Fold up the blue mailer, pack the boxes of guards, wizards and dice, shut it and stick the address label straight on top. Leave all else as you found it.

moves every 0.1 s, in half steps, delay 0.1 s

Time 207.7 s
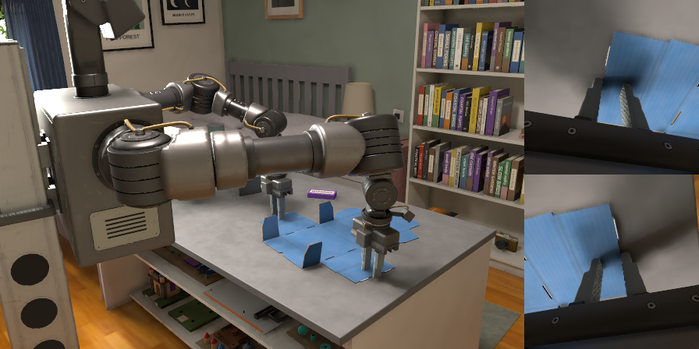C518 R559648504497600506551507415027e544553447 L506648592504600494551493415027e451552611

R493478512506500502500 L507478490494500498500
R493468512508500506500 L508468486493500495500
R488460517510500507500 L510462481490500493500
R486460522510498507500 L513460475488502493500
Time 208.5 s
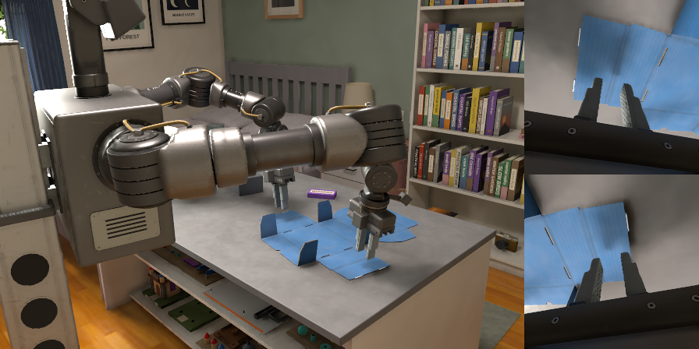C518 R556637509491599514551516415026e544548444 L509637587509599486551483416026e448547612

R502486496510500507500 L497486503492500494500
R518498468510500507500 L480498533490500493500
R528522449512500507500 L471522548488500493500
R529542452514500508500e509530439 L471542548484500491500
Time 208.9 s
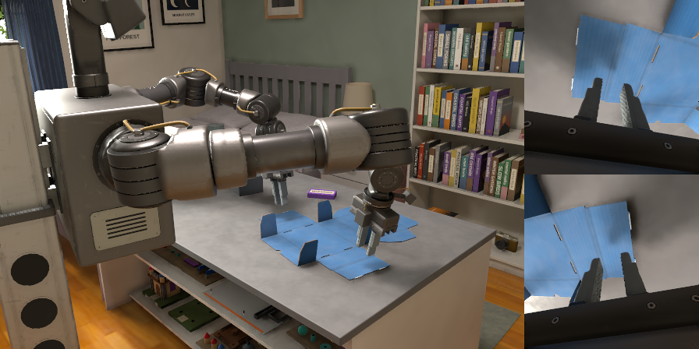C518 R557635507487597521550524417026e545548440 L508635589513597479550476417026e444547616

R520556467514500508500e504538456 L480556533486500492500
R507554490510500507500 L493554512490500493500
R493536510 L507536490
R487512521502500501500 L514510478
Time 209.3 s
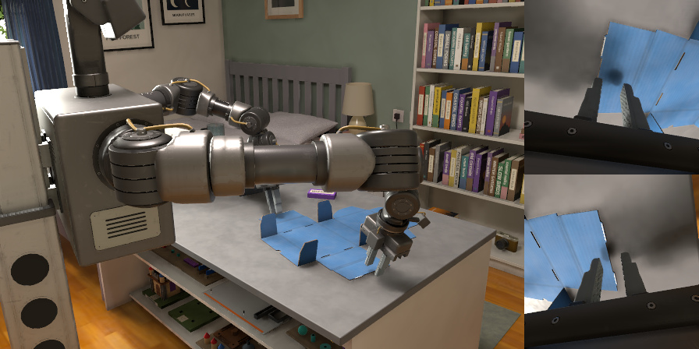C518 R560645502482594528549533419026e546555431 L505645594517594471548466419026e436555621

R486486522 L515486476
R488470519 L510472481
R489460521 L512460481
R485458526 L515458474
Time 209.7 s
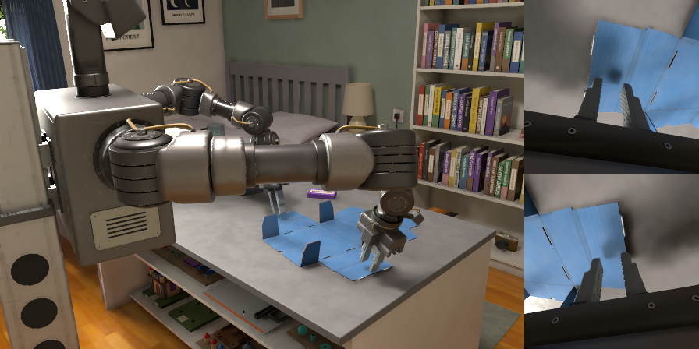C518 R558642506482594529549534419026e546555433 L508642590518594471548466419026e438555620

R478458536496500498500 L522460464501500503500
R472462545493500495500 L526462455507500505500
R467460553488500493500 L532460446512500507500
R464460559486500492500 L536458441516500509500
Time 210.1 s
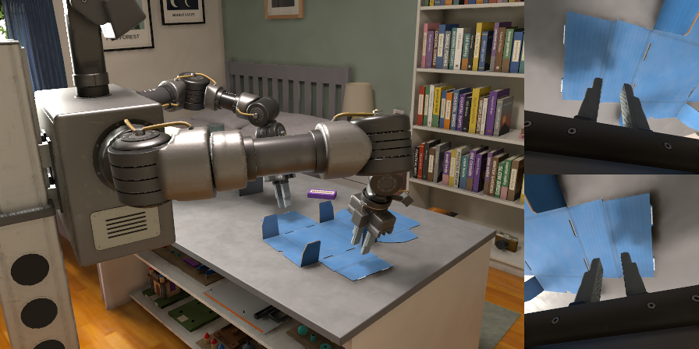C518 R553634514484595526549530418026e546550438 L512634582516595474549469418026e443550617

R460462563484500491500 L539462434518500510500e573454431
R460468568485500489500 L541468430516500509500e576456419
R457480571488500493500 L543480429510500507500
R458490567 L539488434505500504500
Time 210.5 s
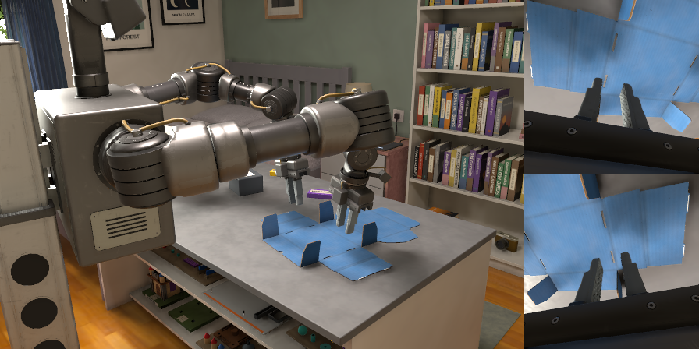C518 R546627527491598516551519416026e541544455 L520627569510598484551482416026e457542604

R480496533493500497500 L520496467505500504500
R506496492492500494500 L496496509508500506500
R528492455495500496500 L475494544
R537490438500500500500 L461492562500500500500
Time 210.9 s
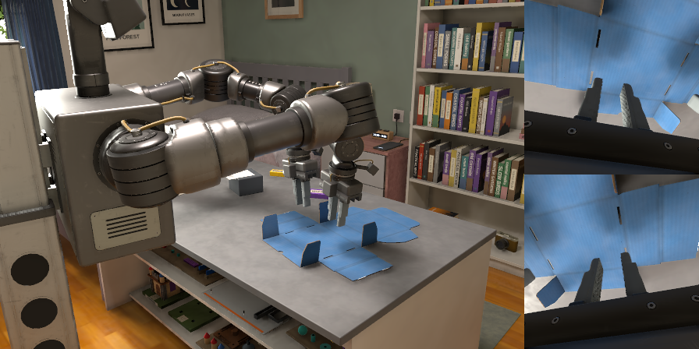C518 R543626531493599511551513415026e537542466 L523626565506599489551487415026e464540595

R543490429504500502500 L456492573497500497500
R541490428506500502500e524486423 L456488573497500497500
R538474436502500501500e516474433 L459472565
R532460444498500499500 L466460555502500501500
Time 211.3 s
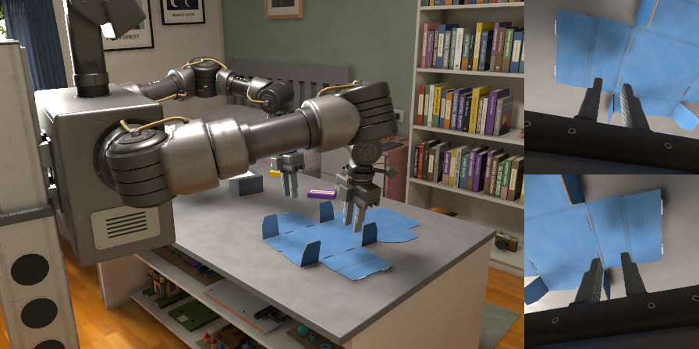C518 R551624517492599513551515415026e542540453 L514624579508599487551485415026e454539606

R519468467 L480468533
hold
hold
hold
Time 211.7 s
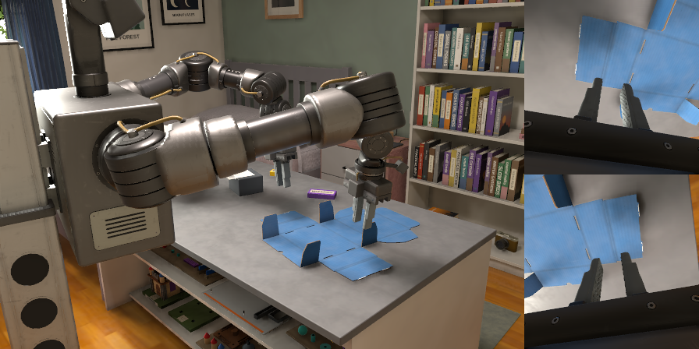C518 R555619512493599512551514415026e543535446 L511619584508599488551486415026e449535610

hold
R500498500
R502504496 L498506504
R512534483496500498500 L491534522503500503500
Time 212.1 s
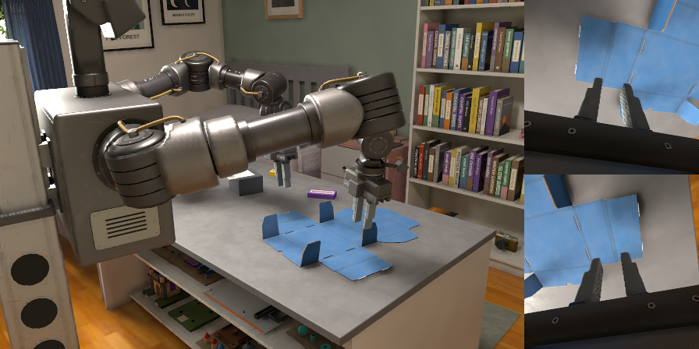C518 R555619512493599512551514415026e543535446 L511619584508599488551486415026e449535610

R520566467494502498500 L481564544505502504500
R529586458493502497500 L478584556507502505500
R528588460493502495500 L481586555507502503500
R518584473495502496500 L486584538506502502500
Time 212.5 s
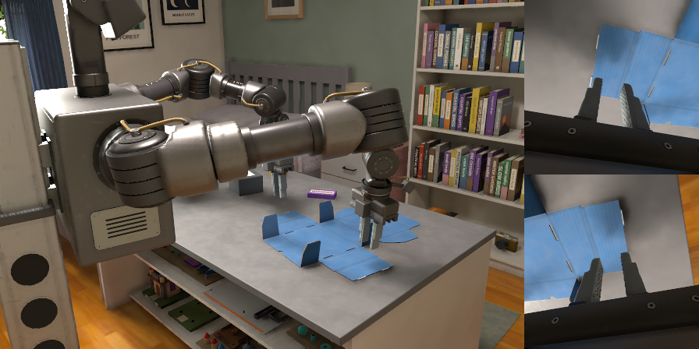C518 R559632505495600508550510414026e544542445 L508632593505600491550490414026e448541612

R508578486 L491578520
R501560498 L498562504e509532495
R499540502 L502542496
R494522508 L504522491
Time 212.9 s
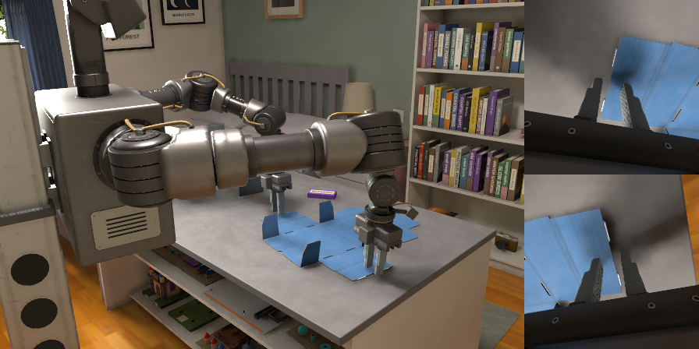C518 R560646503496600507550508414026e544551445 L506646597504600493550492414026e449550612

R493510512 L505510487
R489504515 L508506486
R491504516 L509506484500500500500
R493502512 L508502486
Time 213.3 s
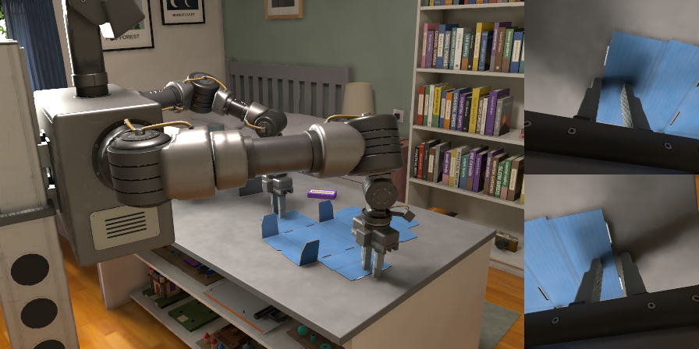C518 R559648505497600506550507414027e544553447 L507648595504600494550493414027e451551611

R494498508 L507498490
R495492507 L503494493
R495486507 L503486493
R496478509504500502500 L504478491494500498500
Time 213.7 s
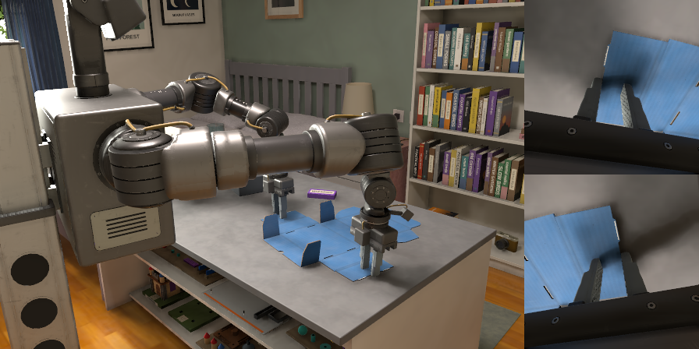C518 R559647505497600506550507413027e544553448 L508647594503600495550494414027e452551610

R493470510507500503500 L507470490491500496500
R491464516510498507500 L509466484490500493500
R487462521512498507500 L514460478490502493500
R484464528512500507500 L517462470490502493500
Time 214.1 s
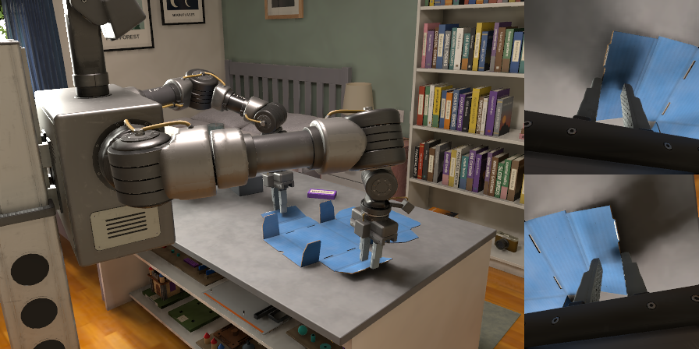C518 R558641506495599509550511414028e544550446 L508642593505599491550489414028e450548611

R482468532510500507500 L520466467488500493500
R481474535510500507500 L521474466488500493500
R486478527508500506500 L515480476490500493500
R488484517507500503500 L510486482
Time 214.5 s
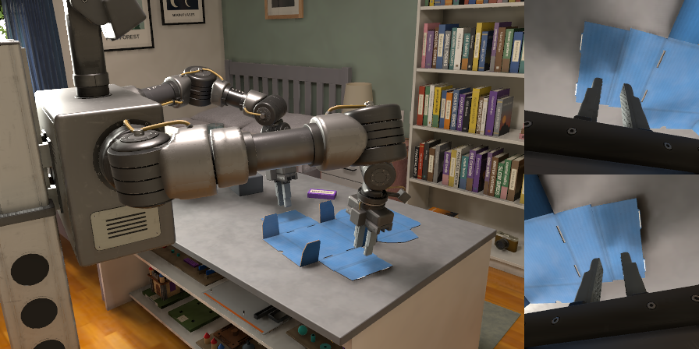C518 R555636512491598515549518415026e544548446 L512636587509598484549482415026e449546612

hold
L501498498
hold
hold
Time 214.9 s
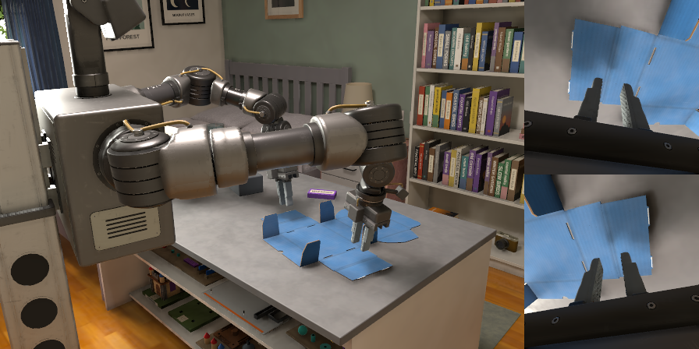C518 R554634514490598518549521415026e544547445 L513634586511598482549479415026e449546612

hold
R516520472488500493534 L486518529512500507534
R527538451475502487500e495496522 L475536554522502514500
R524552458479502489500 L478552547521502513500
R510554481488500493500 L490556524512500507500
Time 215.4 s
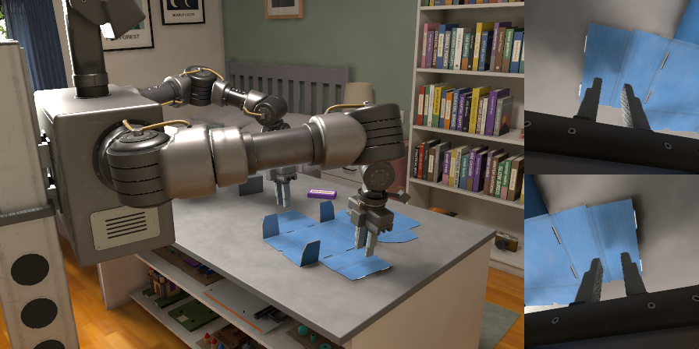C518 R557638509494599511549512414032e544548447 L510638591506599489549487414034e450546611

R502546496 L498548504506500502500
R496532505 L502532496
R495518511 L505516489
R493510512 L506510485
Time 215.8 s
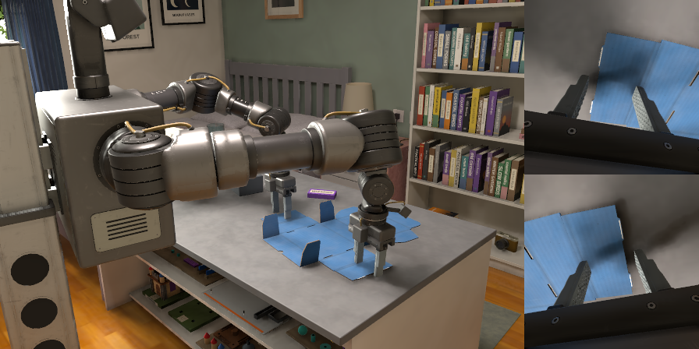C518 R558647507497600505550506413060e543552450 L509647594503600495549494413060e453551609

R491504516 L510504482
R490504518 L510504482
R491502516 L508502486
R494500508 L506500492498500499500
